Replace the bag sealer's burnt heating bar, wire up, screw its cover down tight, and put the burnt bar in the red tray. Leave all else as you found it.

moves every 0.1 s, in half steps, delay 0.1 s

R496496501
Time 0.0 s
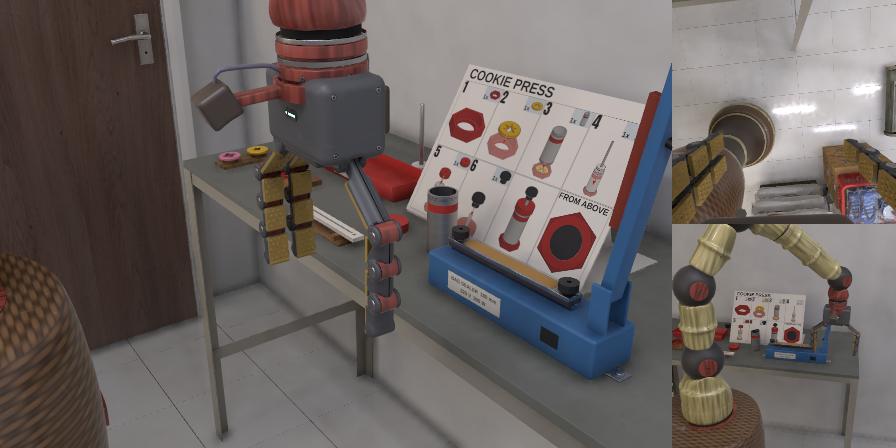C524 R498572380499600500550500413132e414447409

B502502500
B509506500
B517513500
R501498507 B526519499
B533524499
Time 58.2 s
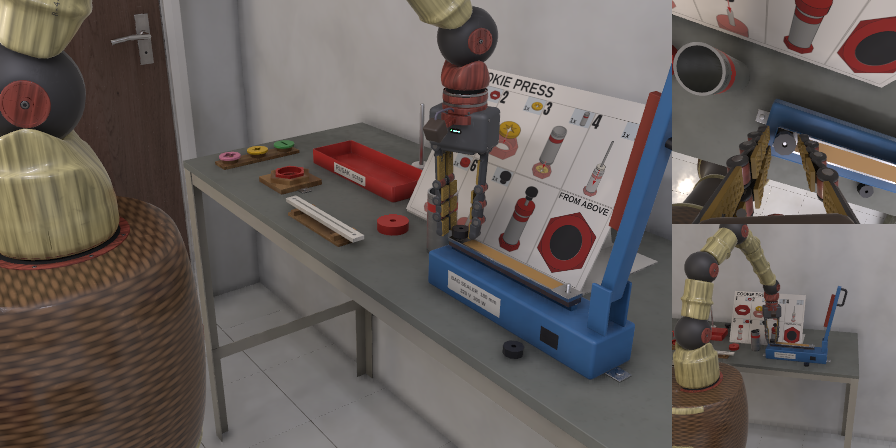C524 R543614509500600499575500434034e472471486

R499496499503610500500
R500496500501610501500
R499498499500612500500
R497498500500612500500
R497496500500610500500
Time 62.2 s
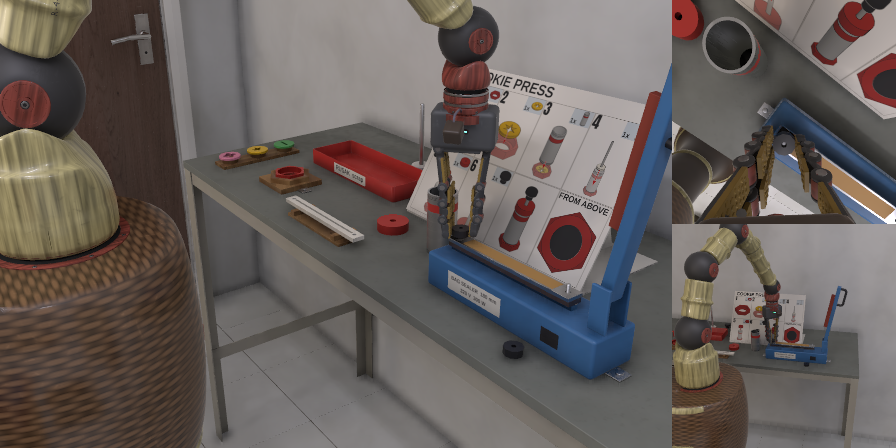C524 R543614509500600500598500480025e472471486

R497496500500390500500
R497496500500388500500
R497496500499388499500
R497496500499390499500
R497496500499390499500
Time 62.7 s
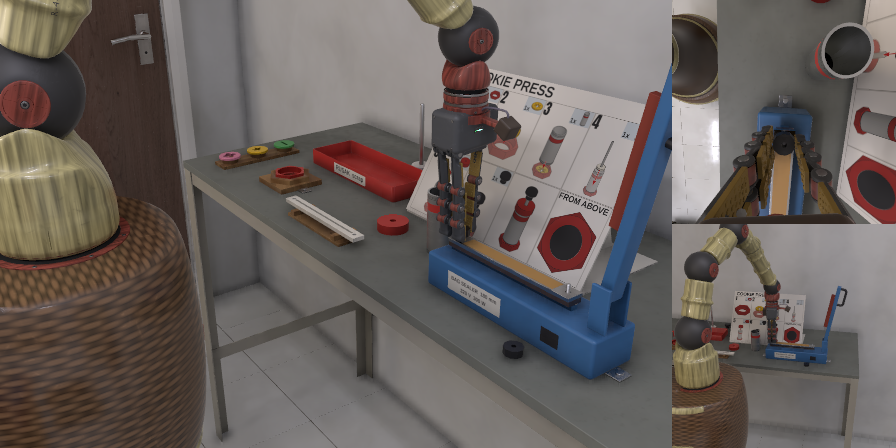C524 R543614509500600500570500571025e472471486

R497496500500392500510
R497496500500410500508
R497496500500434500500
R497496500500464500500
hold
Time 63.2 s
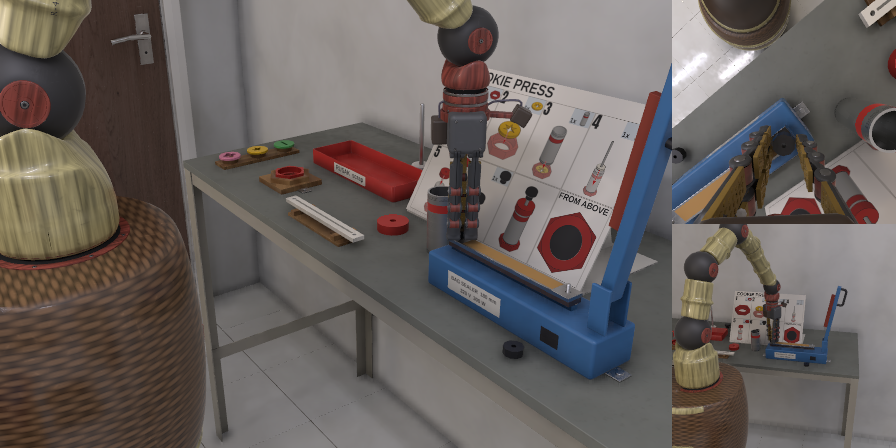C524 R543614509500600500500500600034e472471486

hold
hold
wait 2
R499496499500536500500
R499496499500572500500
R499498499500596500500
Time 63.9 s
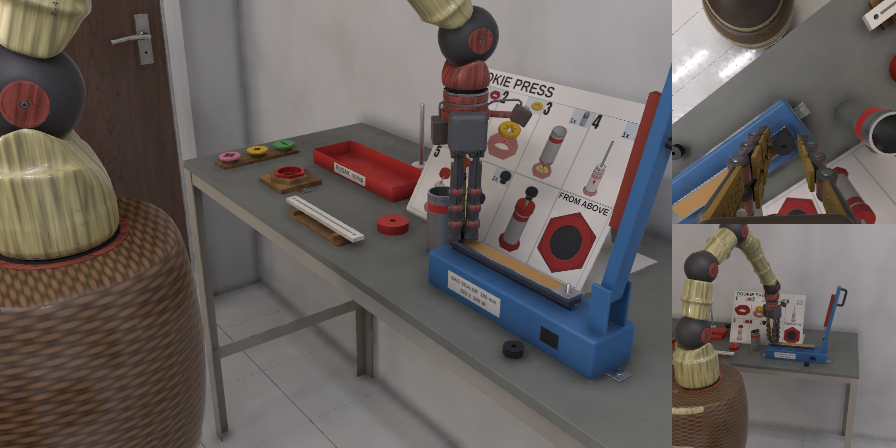C524 R543614509500600500507500600033e472471486

R499498499500606500500
R497498500500610500500
R497496500500610500500
R497496500500610500500
R499496499500612500500
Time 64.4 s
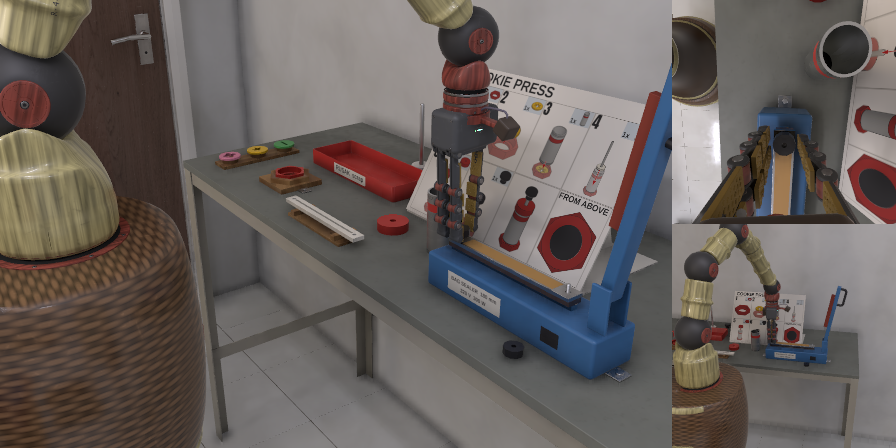C524 R543614509500600500584500554033e472471486

R499496499501612499500
R499498499501612499500
R499498499500610500500
R499498499500610500500
R499496501500610500500
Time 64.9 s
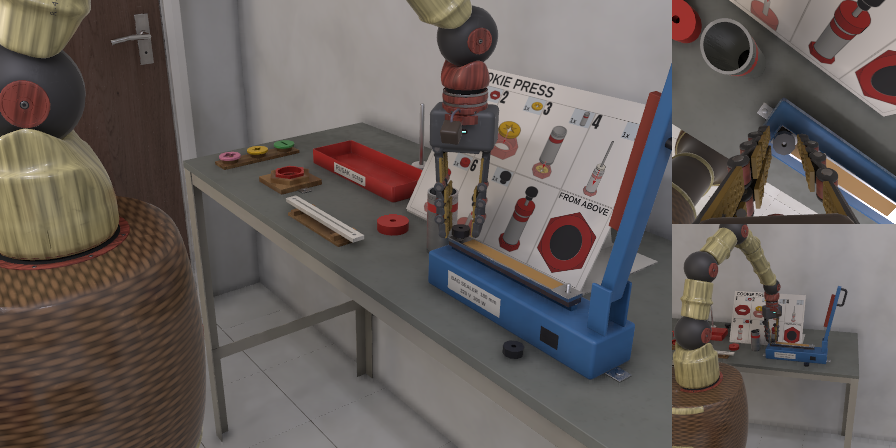C524 R543614509500600500591500459033e472471486

R497496500500612500500
R497496500500612500500
R497498497501610499500
R499498499501610499500
R499496499503610500500
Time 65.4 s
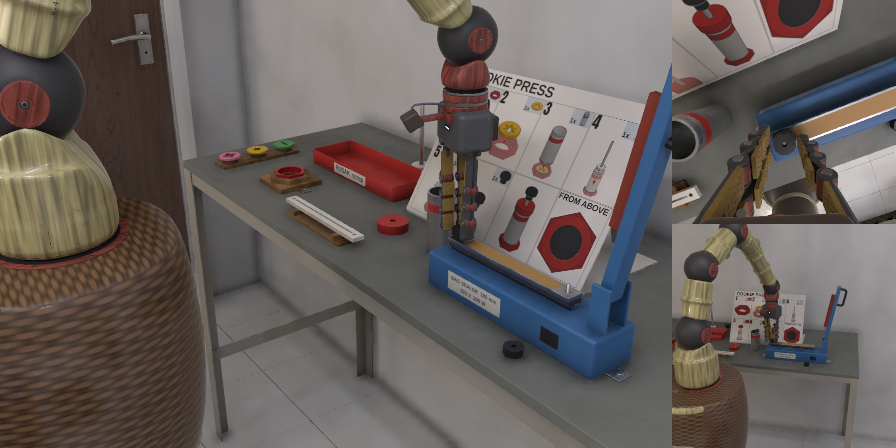C524 R543614509500600500515499401033e472471486

R497496500501612501500
R499496499500612500500
R497498500500610500500
R497496500501610499500
R497496500501610499500
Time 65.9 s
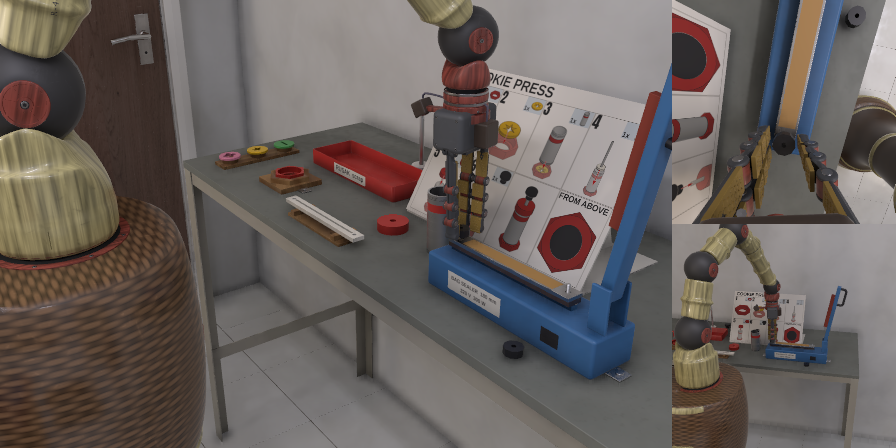C524 R543614509500600500425500434033e472471486

R499496499500612500500
R499498499501612501500
R499498499501610499500
R499496499501610499500
R497496500500608500484
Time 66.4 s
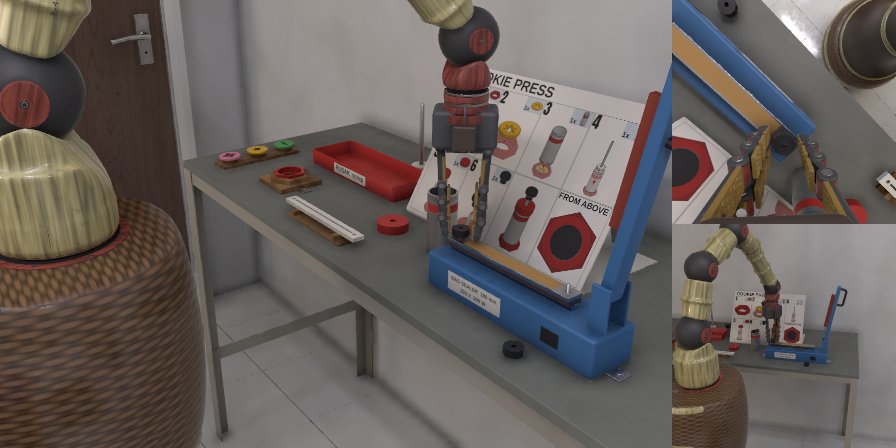C524 R543614509500600500404500527033e472471486

R497496500500590500500
R497498500500564500500
R499498499500534500500
R499498499500508500500
R499496499500466500500
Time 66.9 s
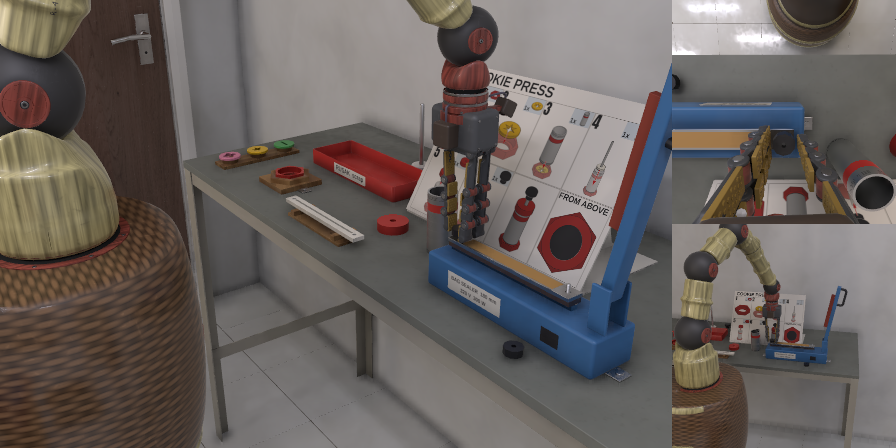C524 R543614509500600500442500582030e472471486

R499496499500430500500
R499496499500406500500
R497496500500394500500
R497496500500390500500
R497496500500390500500
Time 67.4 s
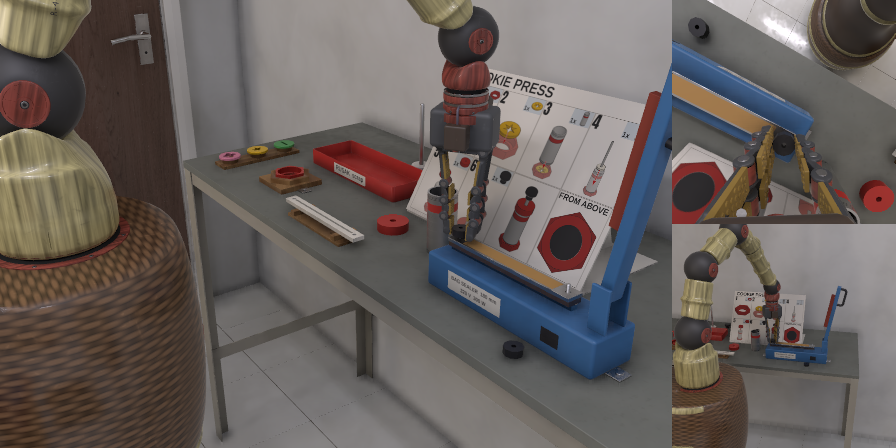C524 R543614509500600500406500534025e472471486

R497496500500388500500
R497496500500388500490
R497496500500390500500
R497496500500390500500
R497496500500388500500
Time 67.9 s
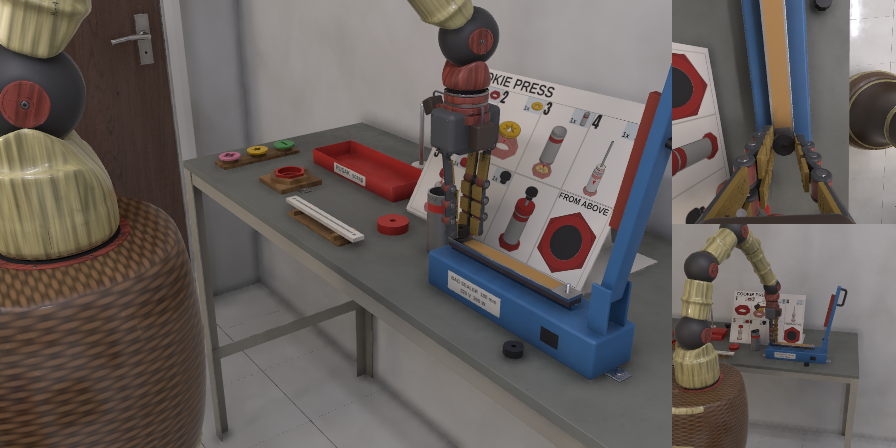C524 R543614509500600500420500440025e472471486

R497496500500388500500
R497496500499388499500
R497496500499390499500
R497496500500390500500
R497496500500388500500
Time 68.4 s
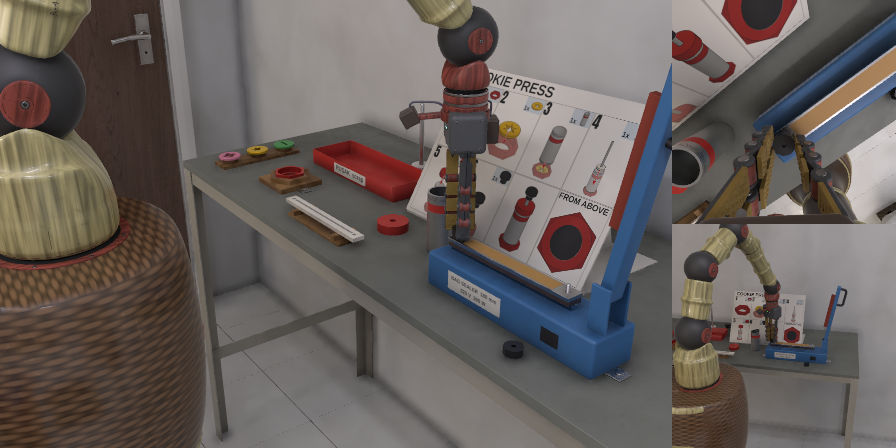C524 R543614509500600500507500400025e472471486

R497496500499388499500
R499496499499390499500
R499496499497390500500
R499496499499388499500
R499496499499388499500
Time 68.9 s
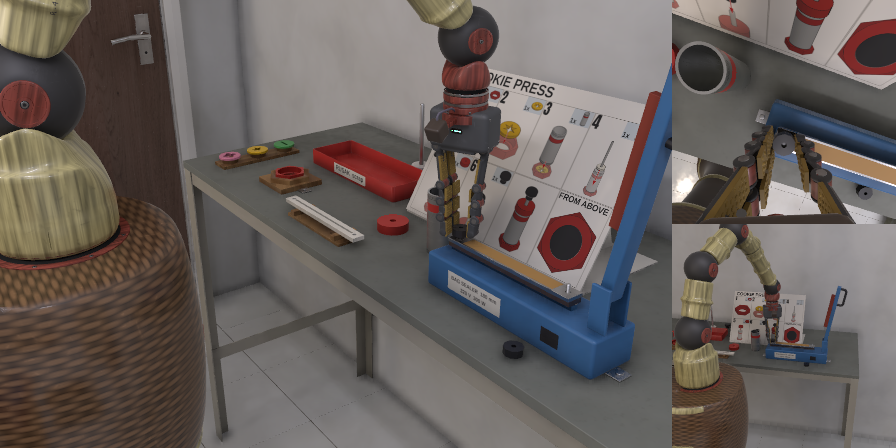C524 R543614509500600500587500452025e472471486

R499496499499388499500
R499496499499390499500
R499496499499390499500
R499496499499388499500
R499496499499388499500
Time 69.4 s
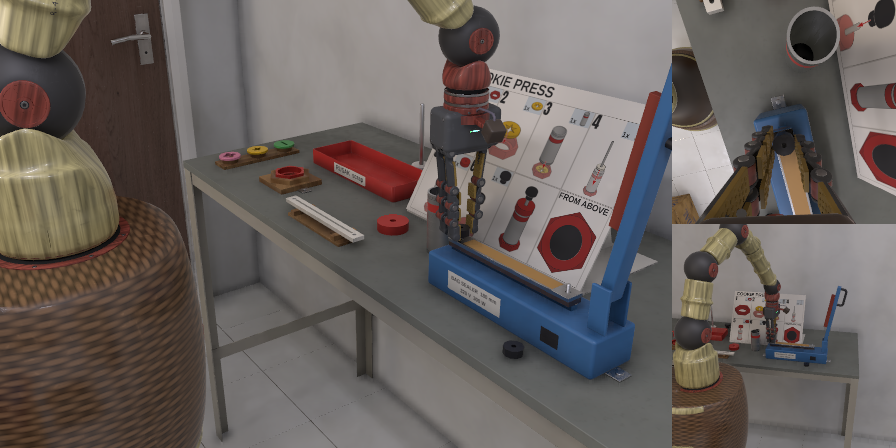C524 R543614509500600500588500547025e472471486

R499496499499388499500
R499496499499392499510
R499496499499412499509
R499496499499436499500
R499496499500464497500
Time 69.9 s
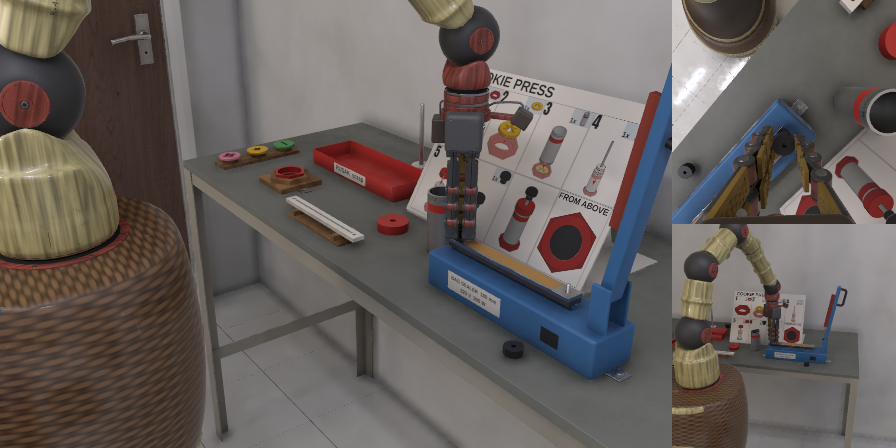C524 R543614509499600500514500599025e472471486

Re515498505
R497496500500498500500
hold
hold
hold
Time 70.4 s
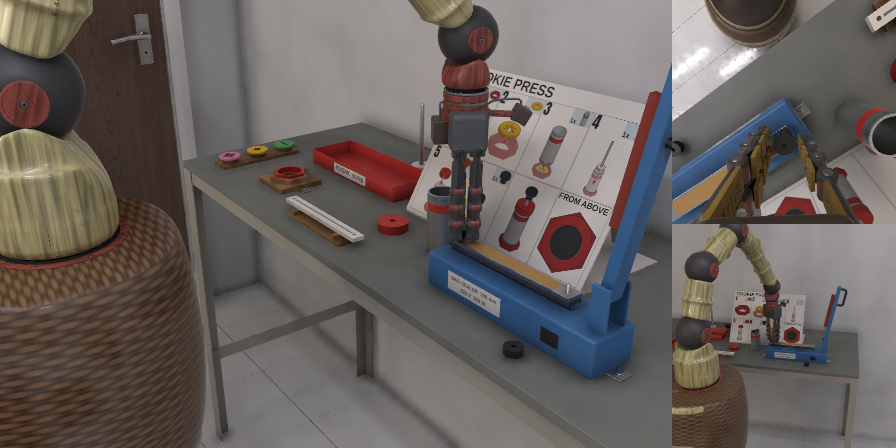C524 R543614509500600500498500600034e472470486

R497496497500536500500
R497498497500574500500
R499498499500598500500
R499498501501606499500
R499496501501610499500
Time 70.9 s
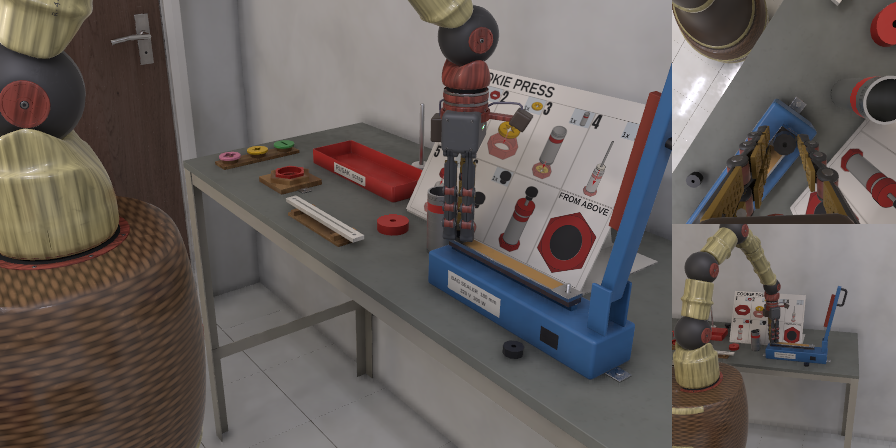C524 R543614508500600500540500592034e472470486

R497496500500610500500
R499496499500610500500
R499498499500610500500
R499496499501610499500
R497496500501612499500
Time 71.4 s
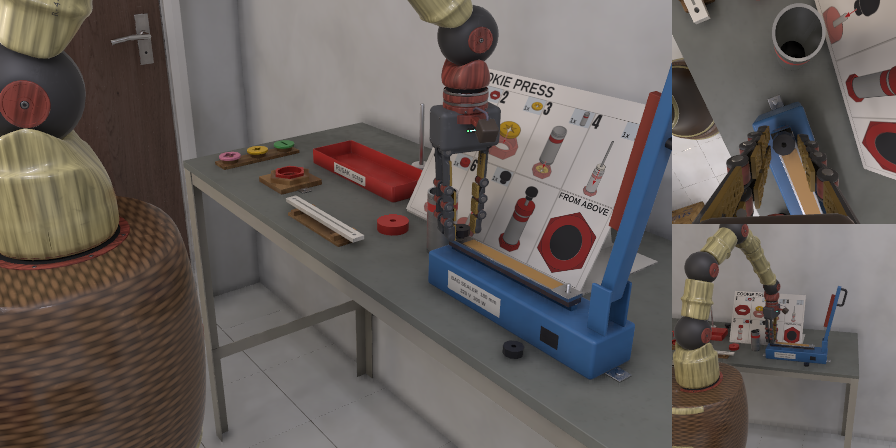C524 R543614509500600500598500517034e472470486

R497496500501612501500
R497498500501610501500
R499498499500610500500
R499496499500610500500
R499496499501612499500
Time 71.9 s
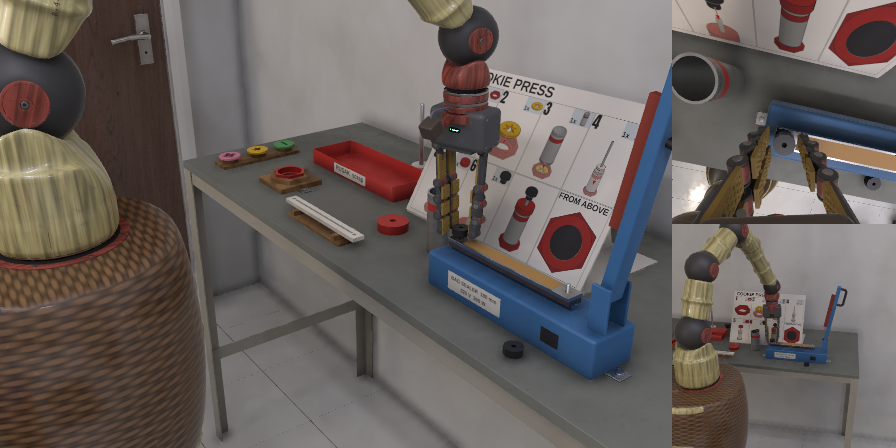C524 R543614509500600500568500427034e472470486

R499496499501612499500
R496498498500610500500
R499496499500610500500
R499496499500612500500
R499496499503612500500
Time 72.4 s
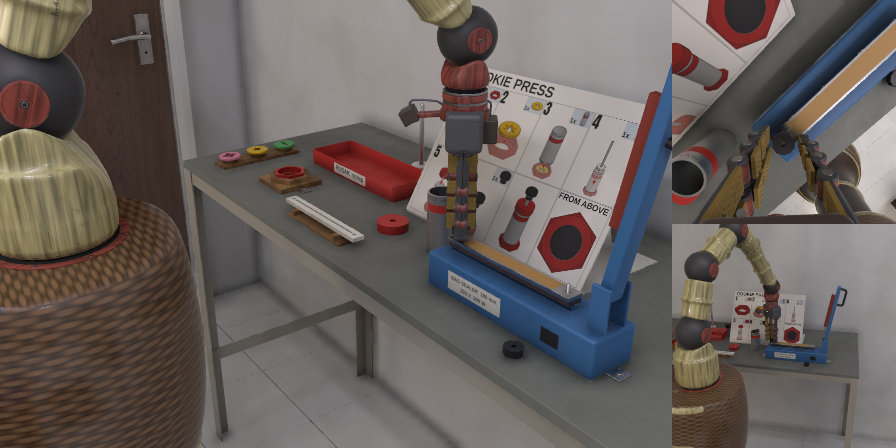C524 R543614509500600500476500403034e472470486

R497496500501610499500
R497496500500610500500
R499496501500610500500
R500498500501612499500
R499498499501612499500
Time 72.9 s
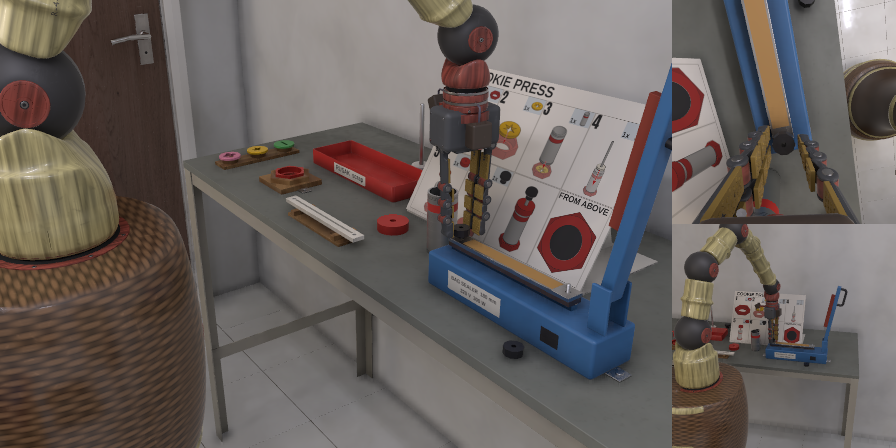C524 R543614509500600500405500468034e472470486

R496496498500610500500
R497496500501610501500
R497496500501608499483
R499498499501590499500
R499496499500564500500
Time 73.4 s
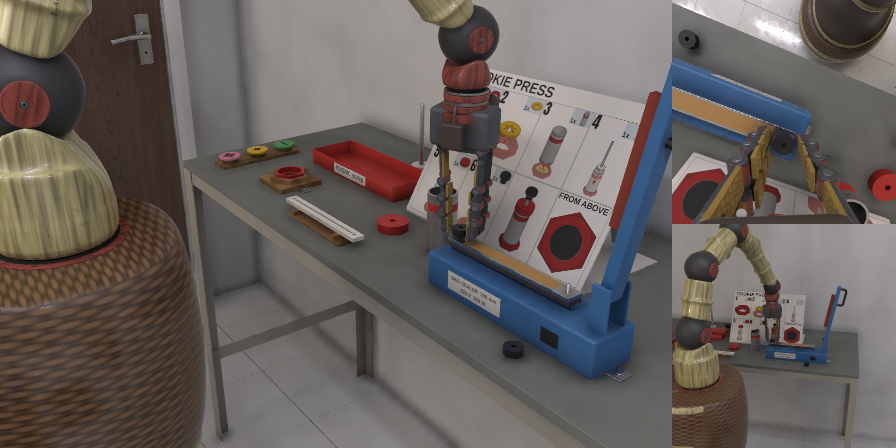C524 R543614509500600500421500562034e472470486

R499498499500534500500
R497498500500506500500
R497498500500466500500
R499498499500430500500
R499498499500406500500
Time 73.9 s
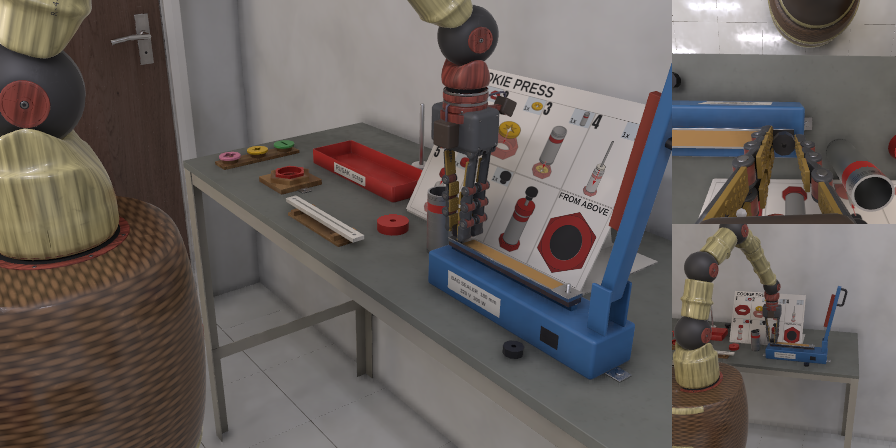C524 R543614509500600500436500577026e472470486

R497498500500394500500
R497498500499390499500
R497498500499390499500
R497498500500390500500
R497498500500388500500
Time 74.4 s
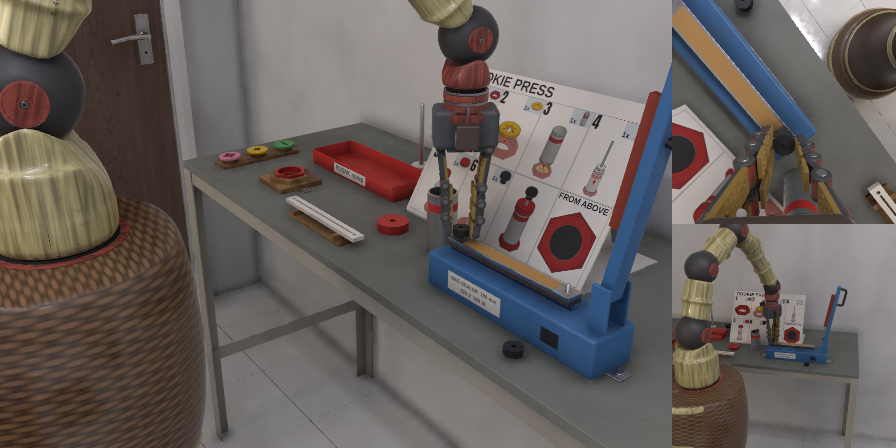C524 R543614509500600500400500495025e472470486

R497498500499388499500
R497498500499390499500
R497498500500390500500
R497498500500388500500
R497498500500388500500
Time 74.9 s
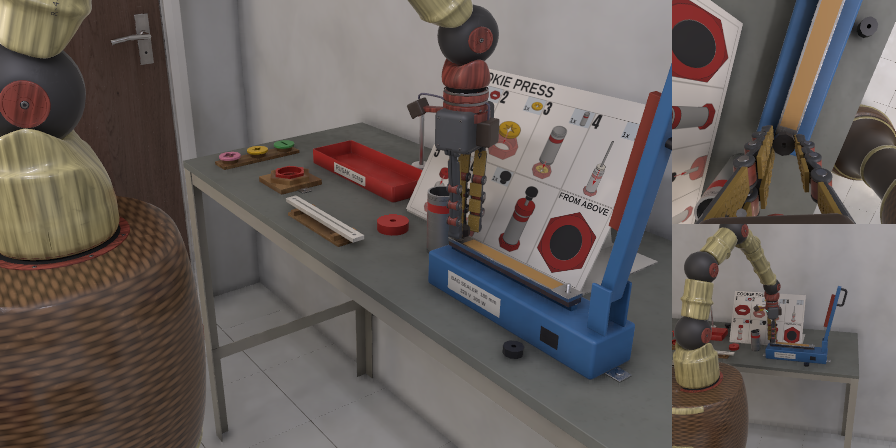C524 R543614509500600500450500414025e472471486

R497498500500388500500
R497498500499390499500
R497498500499390499500
R497498500500390500500
R496498498499388501500
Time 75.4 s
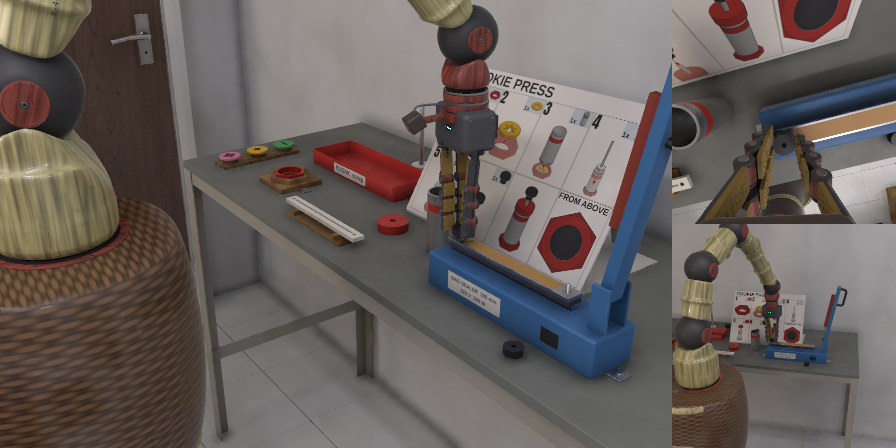C524 R543614509500600500545500411025e472470486

R496498498497388500500
R497498497499388499500
R497498497499390499500
R499496499499390499500
R499498499499388499500
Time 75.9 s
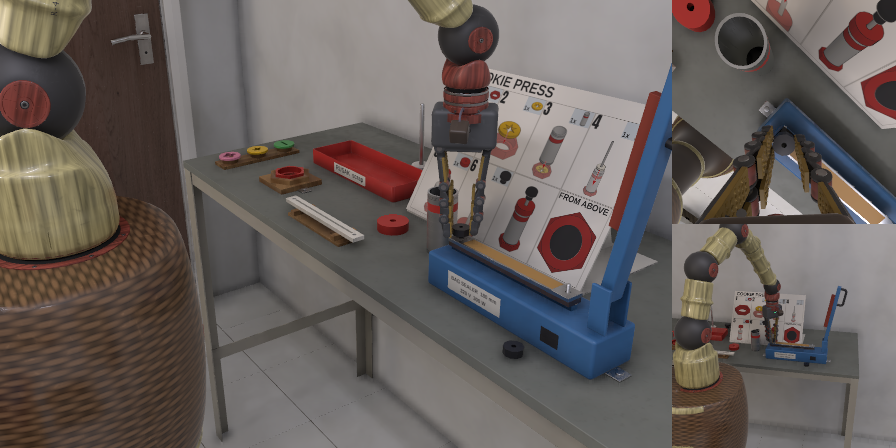C524 R543614509500600501599500489025e472470486

R499498499499388499500
R499498499499388499500
R499498499499390499500
R499498499499390499500
R499498499499392499510
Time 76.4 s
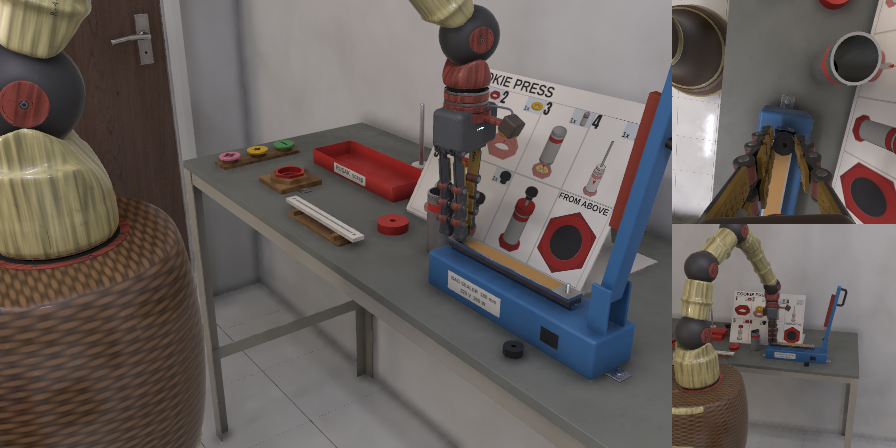C524 R543614509499600500563500578025e472471486

R499498499499410499508
R499498499499434499500
R499498499499464499500
hold
Re510496505
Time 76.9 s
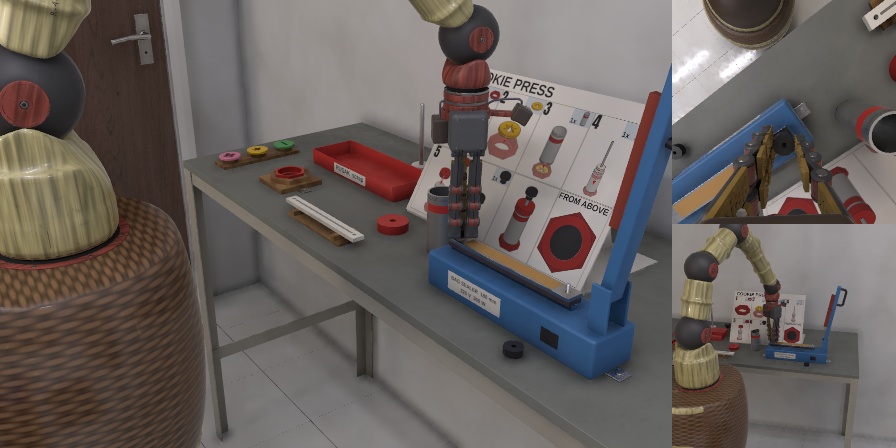C524 R543614509500600500499500600026e472471486

hold
hold
hold
R497496500501536499500
R497496500501572499500
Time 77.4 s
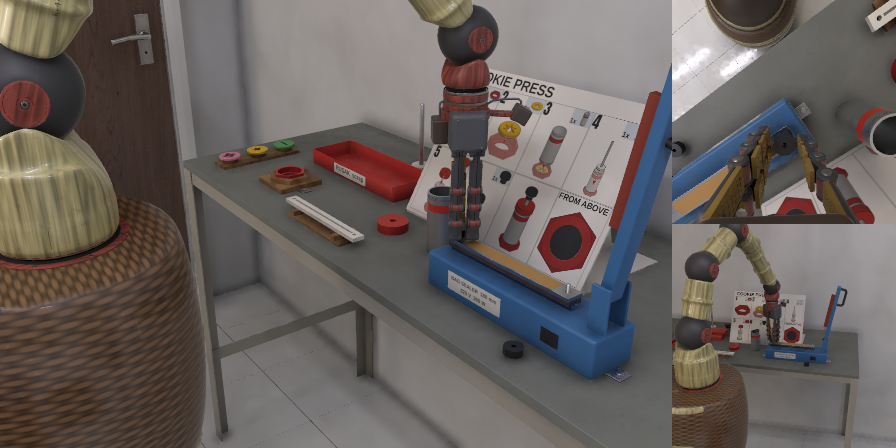C524 R543614509500600500498500600033e472470486

R499496499500596500500
R499496499501606501500
R500498500500610500500
R499498499500610500500
R497496500501610499500
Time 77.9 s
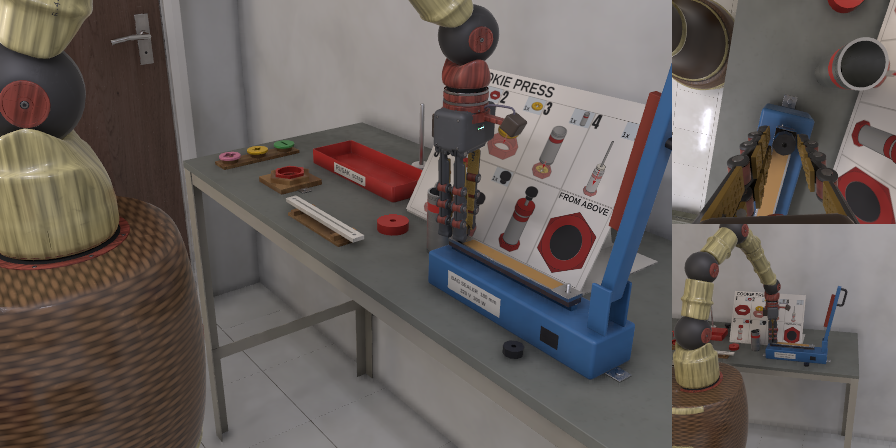C524 R543614509500600500572500570033e472470486

R497496500501612499500
R497496500500612500500
R499498499500610500500
R500496500500610500500
R499496499501612499500
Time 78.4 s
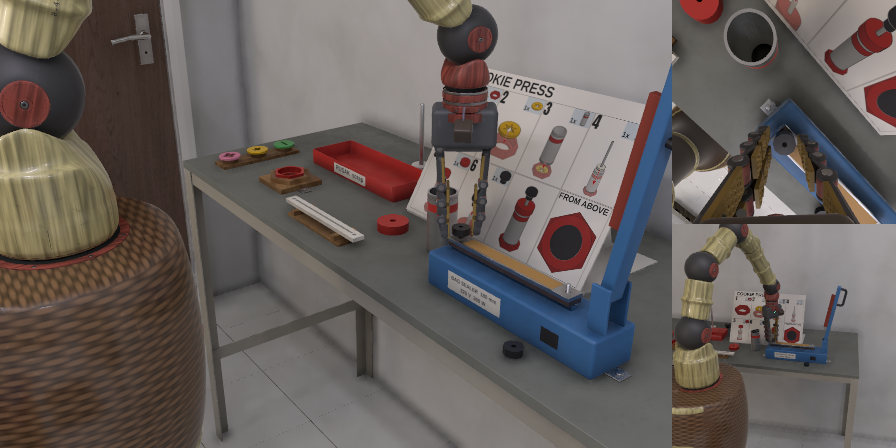C524 R543614509500600500598500478033e472470486

R499496499501612499500
R496498498501610501500
R497496500501610501500
R499496499500610500500
R499496499501612499500
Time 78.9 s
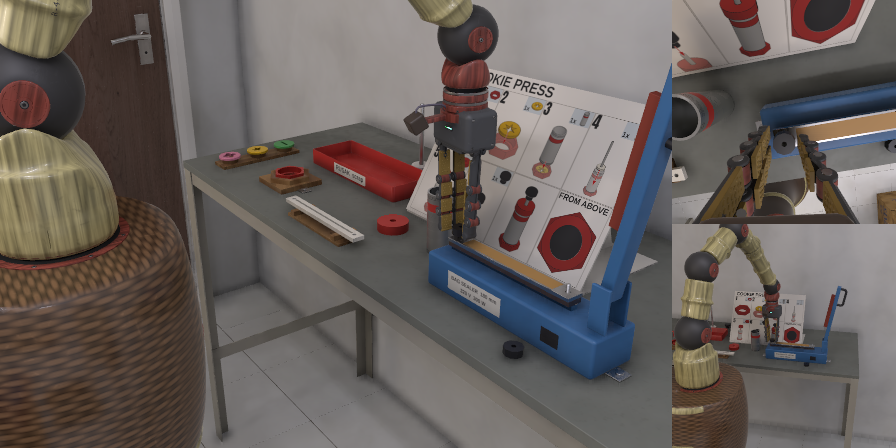C524 R543614509500600500534500406033e472470486

R497498500501612499500
R497498500500610500500
R500496500500610500500
R500496500501612499500
R499496499501612499500
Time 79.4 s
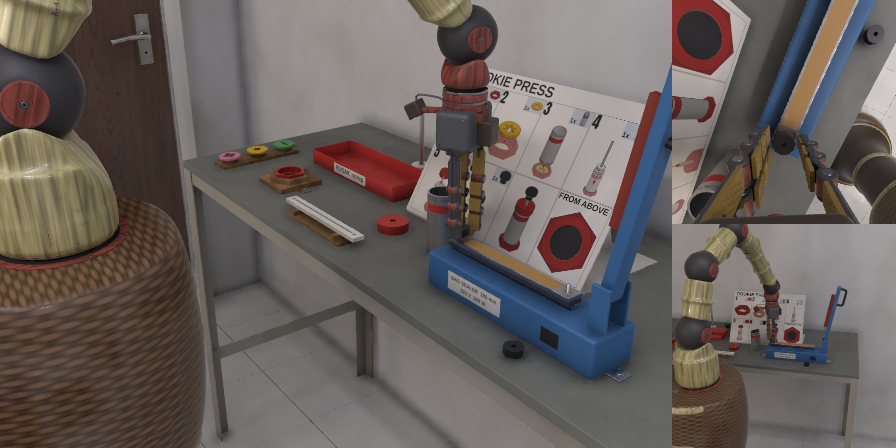C524 R543614509500600500440500420033e472470486

R496496498501610501500
R499496499501610501500
R499498499501610499500
R497498500501612499500
R497496500500612500500
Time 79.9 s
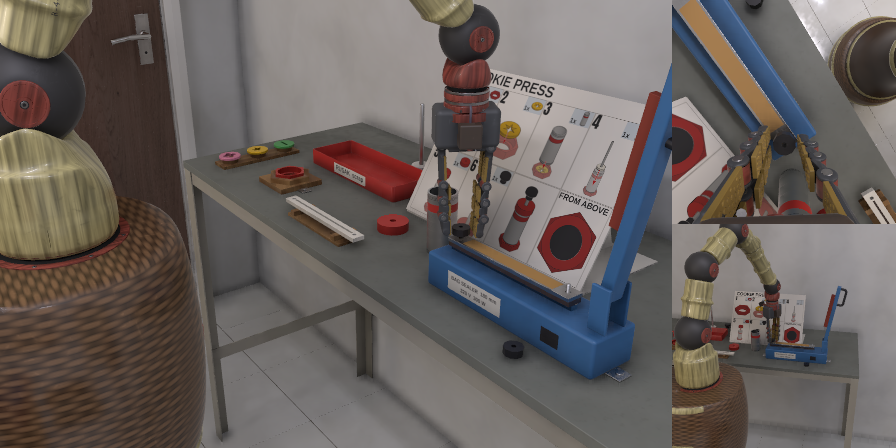C524 R544614509500600500400500507033e472470486

R497496500500608500484
R499498499500588500500
R497498500500564500500
R500496500500534500500
R497496500500508500500
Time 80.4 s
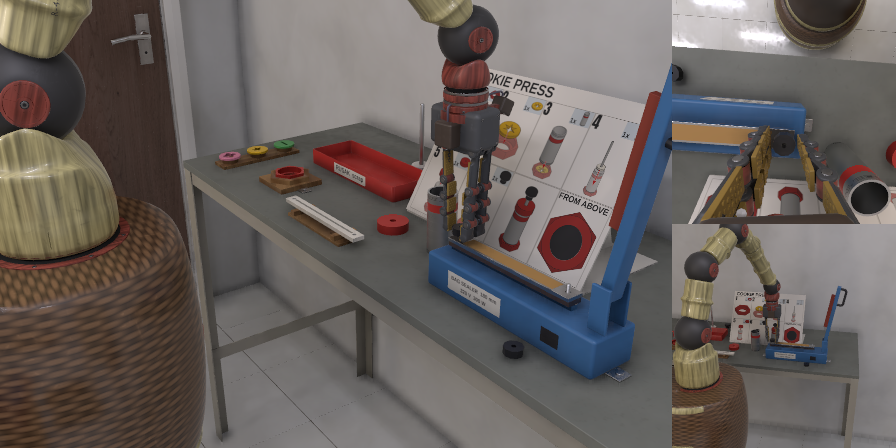C524 R543614509500600500439500579033e472470486

R499496499500468500500
R499496499500432500500
R499496499500408500500
R499496499500398500500
R499496499500396500500
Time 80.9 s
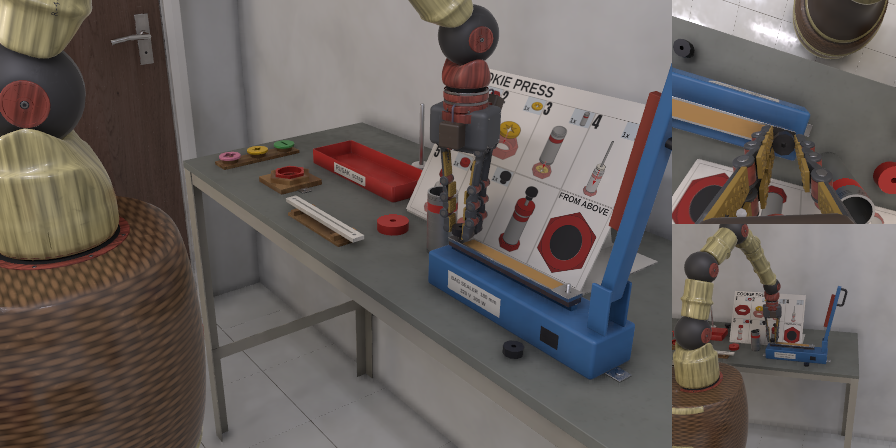C524 R543614509500600500415500553025e472470486

R499494499500394500500
R499494499500394500500
R499494499500394500500
R497494500500394500500
R497494500500392500500
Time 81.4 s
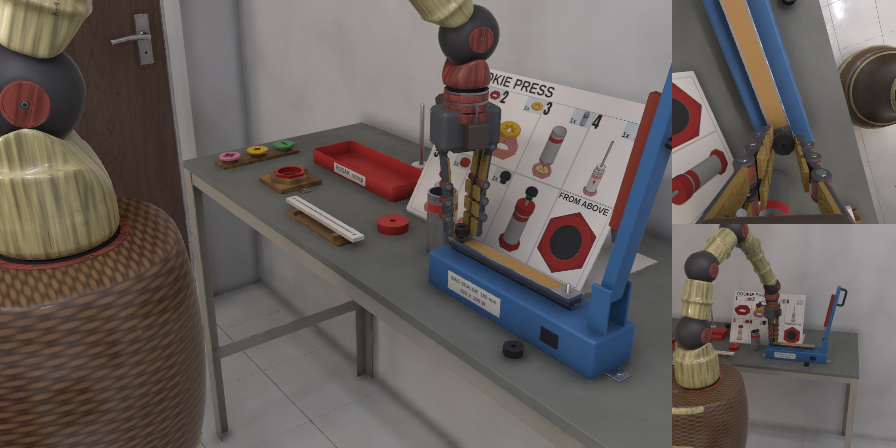C524 R543614509500600500407500462025e472470486

R497494500500392500500
R497494500500394500500
R497494500500394500500
R497494500500394500500
R497492500499392499500
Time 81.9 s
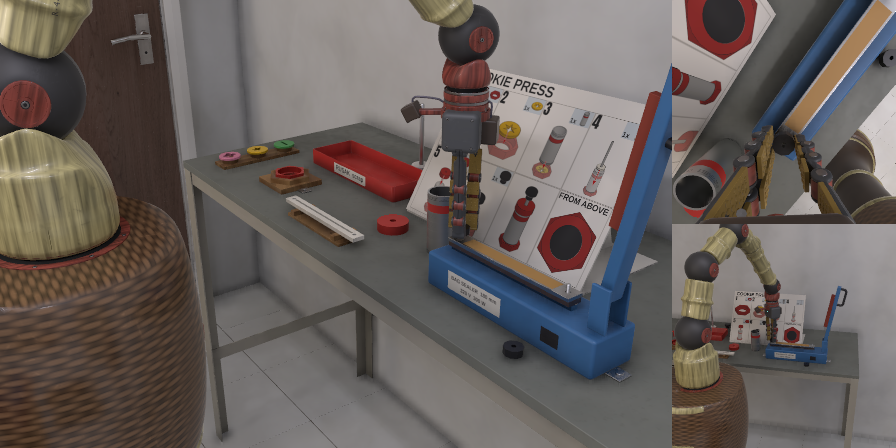C524 R543614509500600500478500403025e472470486

R497492500499392499500
R497492500500394500500
R497492500500394500500
R497492500500394500500
R497492500500394500500
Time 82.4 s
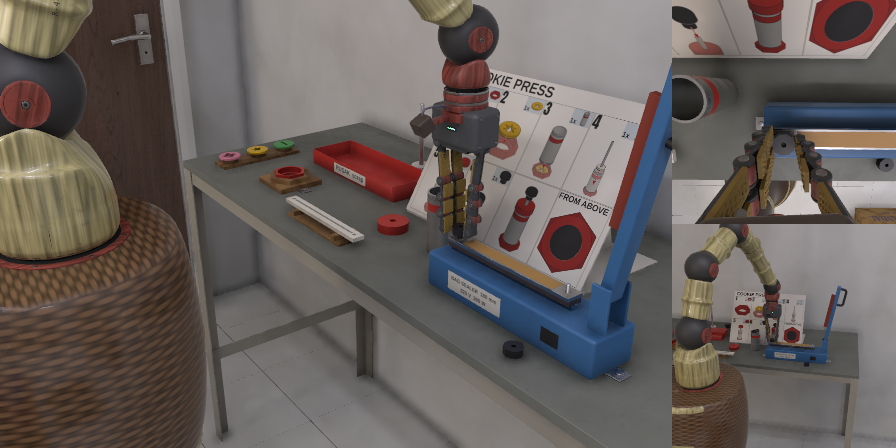C524 R543614509500600500567500426025e472470486

R497492500499394499500
R499498499499396499500
R499500499499414501500
R497498500499438501500
R497496500500466500500
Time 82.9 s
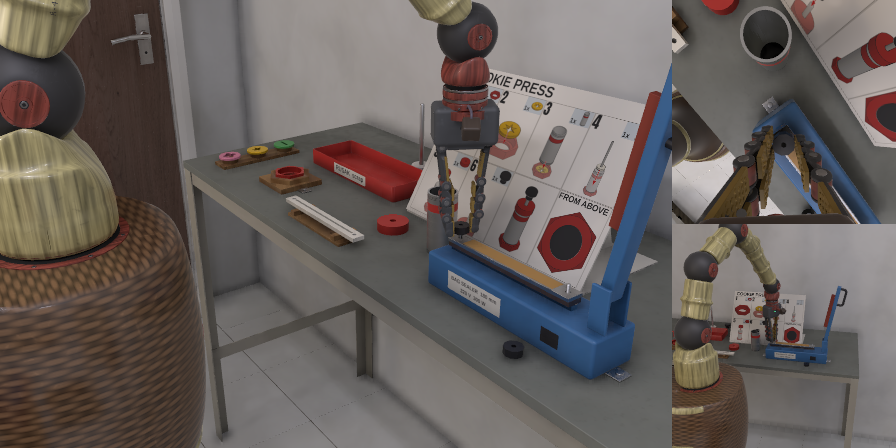C524 R543613509500600500600500506025e472470486

R497496500
hold
hold
R499488499
R499476499
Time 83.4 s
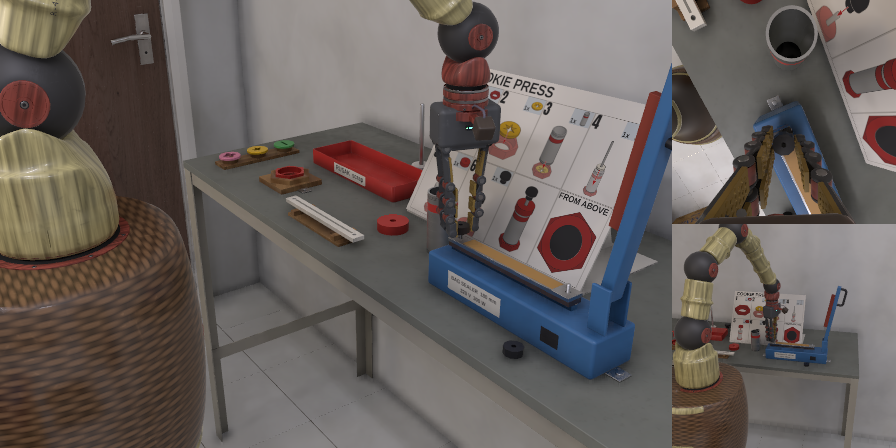C524 R543613509500600500598500521025e472470486

R499460496500502500500
R498454489500506500500
R499458472500520500500
R498472453500532500500
R500488443500538500500
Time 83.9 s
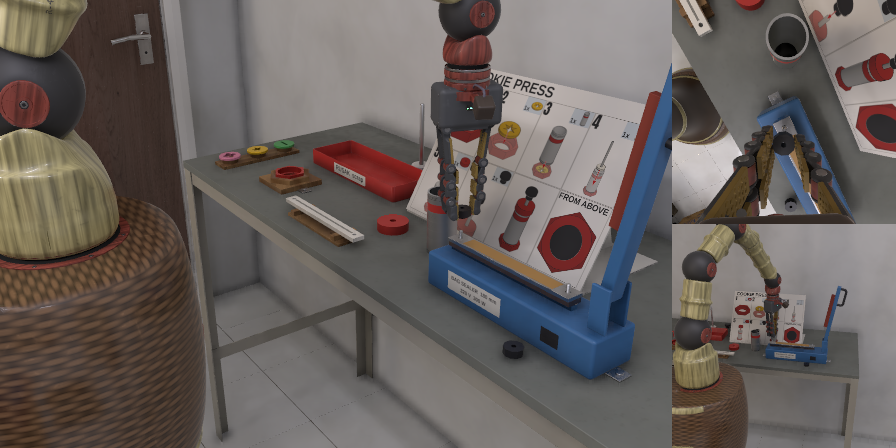C524 R543605506500600500599500515025e468466483

R500498441500540500500
R500502441500540500500
R499502442500540500500
R500504443499540501500
R500508443497538500500
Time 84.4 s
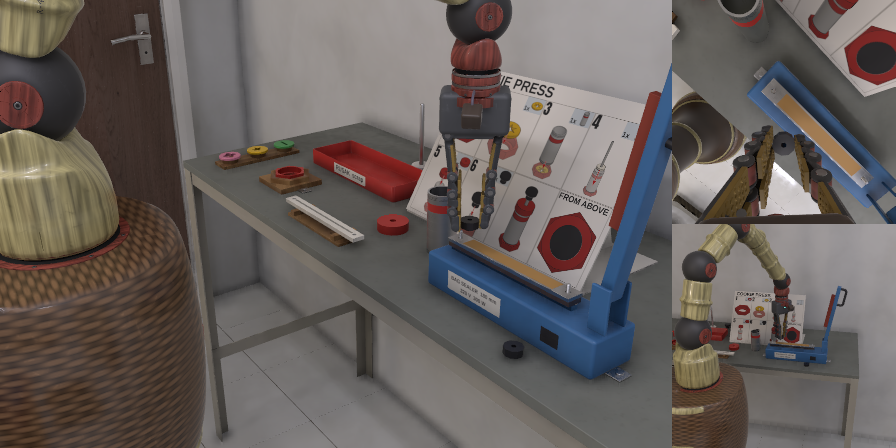C524 R544604491500600501598500480025e467464476

R500516446499538499500
R498522450500540500500
R497530455500540500500
R499538460499540499500
R499552472499540499500
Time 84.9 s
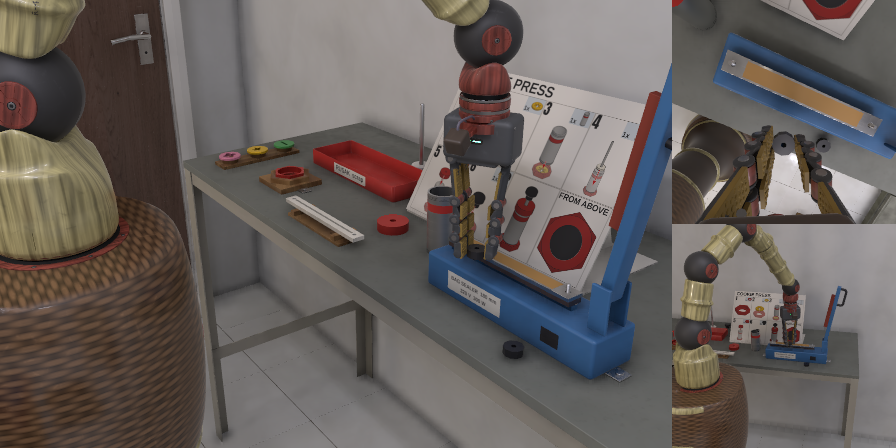C524 R545610478500600501585501447025e470467471

R498564483500538500500
R496574493500538500500
R499572499499536499500
R496560501499526499500
R496544501500516497500
